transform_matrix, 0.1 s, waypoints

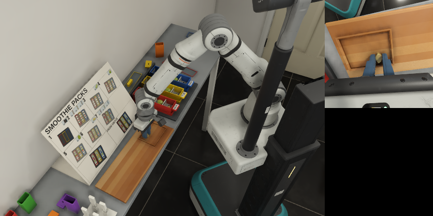R 180 493 877, 0 1 -100, -57 82 1, 15. Base. Camera -616 748 2003, 61 -25 -75, -38 -92 0
matrix: -0.824 -0.567 -0.002 0.180 -0.567 0.824 0.007 0.493 -0.002 0.006 -1.000 0.877; gripper: 0.015
base: 0.000 0.000 0.000

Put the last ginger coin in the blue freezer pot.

matrix: -0.824 -0.566 -0.002 0.181 -0.566 0.824 0.007 0.492 -0.002 0.007 -1.000 0.890; gripper: 0.014
base: 0.000 0.000 0.001
